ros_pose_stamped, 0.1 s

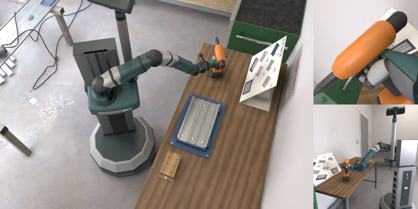R -145 808 148, -75 66 -5, 65 75 7, 0, tips 27 36 101, 19 32 89, 5 24 78. Base. Camera 1026 208 1542, -53 6 -85, 16 99 -3
pose: {position: {x: -0.1454, y: 0.8075, z: 0.1482}, orientation: {x: -0.230, y: -0.686, z: -0.267, w: 0.636}}
gripper: {position: 0.0000}
thumb: {thumb_x: 0.0274, thumb_y: 0.0364, thumb_z: 0.1008}
index: {index_x: 0.0193, index_y: 0.0318, index_z: 0.0888}
middle: {middle_x: 0.0054, middle_y: 0.0244, middle_z: 0.0779}
base: {forward: 0.0000, left: 0.0000, turn_left: 0.000}

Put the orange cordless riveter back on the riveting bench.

pose: {position: {x: -0.1452, y: 0.8057, z: 0.1412}, orientation: {x: -0.233, y: -0.698, z: -0.261, w: 0.625}}
thumb: {thumb_x: 0.0234, thumb_y: 0.0402, thumb_z: 0.0947}
index: {index_x: 0.0195, index_y: 0.0311, index_z: 0.0917}
middle: {middle_x: 0.0076, middle_y: 0.0256, middle_z: 0.0696}
